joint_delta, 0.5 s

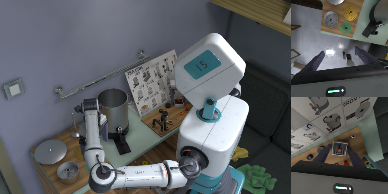R joints 87 76 -113 84 -88 64 -119, 412 -522 28, 0 0 -100, -80 -60 0, 74. L joints 103 46 -86 94 -80 102 -130, 478 240 291, 0 0 -100, 0 -100 0, 128. Torso joints 363. Base. Camera -160 923 1384, 37 -66 -65, -86 -51 1

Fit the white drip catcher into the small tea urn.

R499496500498498503503472 B500500500
